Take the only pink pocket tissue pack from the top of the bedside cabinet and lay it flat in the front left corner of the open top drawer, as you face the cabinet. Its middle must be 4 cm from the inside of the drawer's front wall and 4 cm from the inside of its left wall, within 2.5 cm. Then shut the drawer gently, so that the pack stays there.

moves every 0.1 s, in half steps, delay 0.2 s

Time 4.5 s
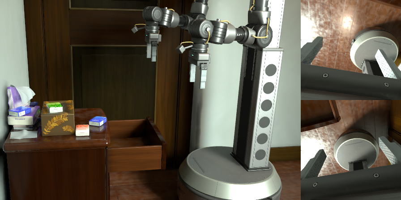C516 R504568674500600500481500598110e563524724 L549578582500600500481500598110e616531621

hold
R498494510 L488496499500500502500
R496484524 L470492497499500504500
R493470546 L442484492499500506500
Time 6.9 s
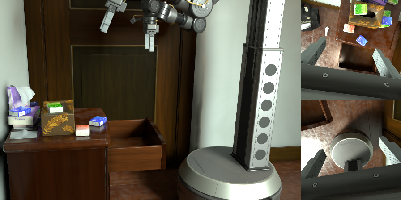C516 R502558688500600500481500598110e563526730 L454523569461592494484500599098e544498599

L488488499
hold
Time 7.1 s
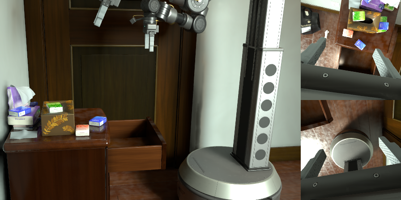C516 R502558688500600500481500598110e563526730 L451520568460592493484500599098e542495598

hold
hold
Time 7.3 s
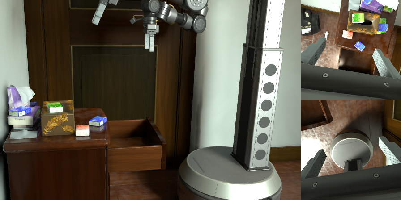C516 R502558688500600500481500598110e563526730 L451520568460591493484500599098e542495598

hold
R500504500 L500504500
R500510500e500512500 L500510500e500510500
R502520500e500522500 L502520500e500520500
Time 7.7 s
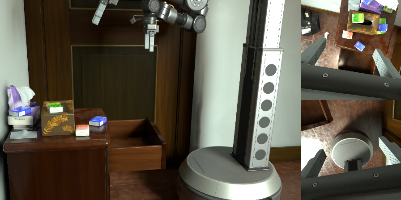C516 R502558688500600500481500598110e563526730 L451520568460591493484500599098e542495598

R500528502e500530500 L500526500e500530500
R500534500e500534500 L500534500e500534500
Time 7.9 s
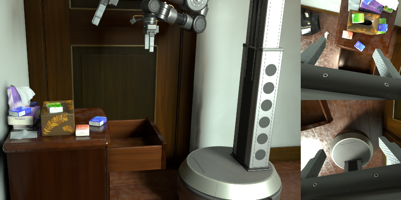C516 R502559688500600500481500598110e563528730 L451521568460591493484500599098e542497598

R500540500e500540500 L500540500e500540500
R500546500e502544500 L500548500e502546500
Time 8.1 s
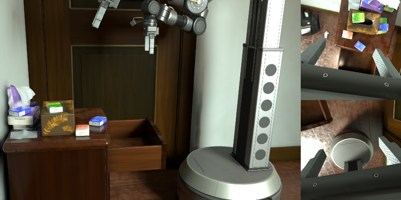C516 R502562689500600500481500598110e563531730 L451524568460591493484500599098e542500598

R500554500e502546500 L500554500e502548500
R500556500e502546500 L500554500e502548500
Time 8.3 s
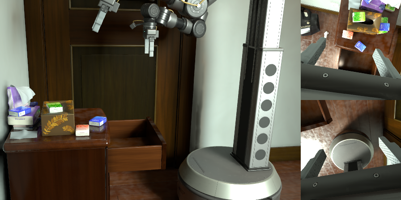C516 R502567688500600500481500598110e564535730 L451529568460591493484500599098e542504598

R500550500e502546500 L500548500e500546500
R500542500e500546500 L500542500e500544500
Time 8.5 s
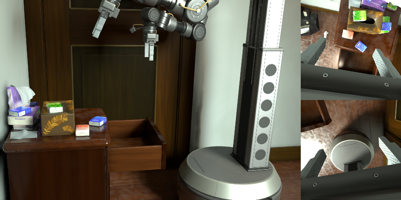C516 R502572688500600500481500598110e564540730 L451534568460591493484500599098e542509598

R500544500e500546500 L500544500e500546500
R500546500e500546502 L500546500e500546500
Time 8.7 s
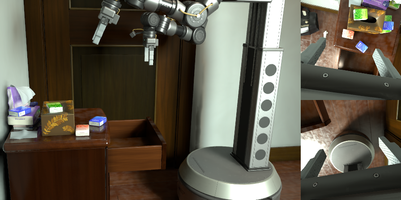C516 R502577689500600500481500598110e564544730 L451539568460591493484500599098e542513598

R500544500e500546500 L500544500e500544500
R500544500e500546500 L500544500e500544500
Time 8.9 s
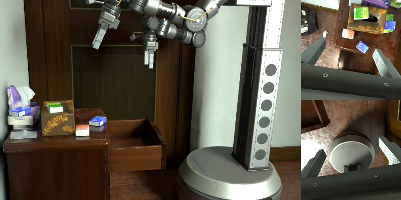C516 R502582688500600500481500598110e564549730 L451544568460591493484500599098e542518598

R500544500e500546500 L500542500e500546500
R502546500e500546500 L500544500e500546500
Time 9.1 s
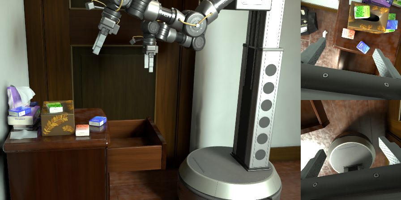C516 R502586688500600500481500598110e564553730 L451548568460591493484500599098e542523598

R500544500e500546500 L500544500e500546500
R500546500e500546500 L500548500e500548500
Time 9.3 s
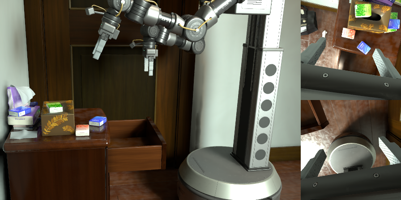C516 R502589688500600500481500598110e564556730 L451551568460591493484500599098e542525598

R500544500e500546500 L500546500e500546500
R500544500e500546500 L500544500e500546500
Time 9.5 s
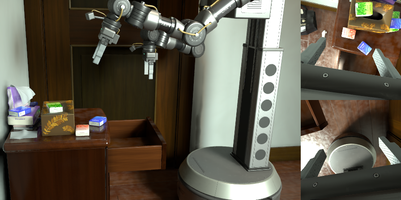C516 R502594688500600500481500598110e564560730 L451556568460591493484500599098e542529598

R500546500e500546500 L502546500e500546500
R500546500e500546500 L502544500e500546500
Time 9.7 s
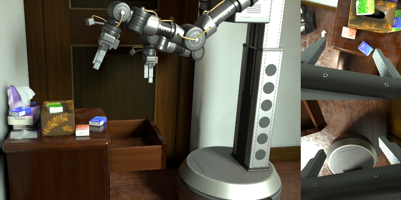C516 R502598688500600500481500598110e564565730 L451560568460591493484500599098e542534598

R500544500e500546500 L500544500e500546500
R502546500e500548500 L500546500e500546500
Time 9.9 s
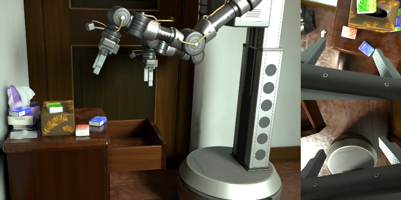C516 R502604688500600500481500598110e564571730 L451566568460591493484500599098e542541598

R500546500e500548500 L500546500e500546500
R500548500e500546500 L500548500e500546500
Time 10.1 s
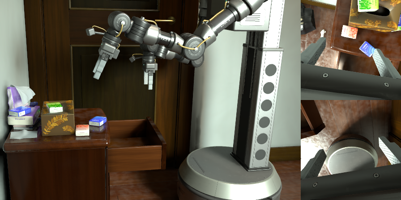C516 R502608688500600500481500598110e564576730 L451570568460591493484500599098e542545598

R500544500e500546500 L500544500e500544500
R500546500e500546500 L500546500e500546500
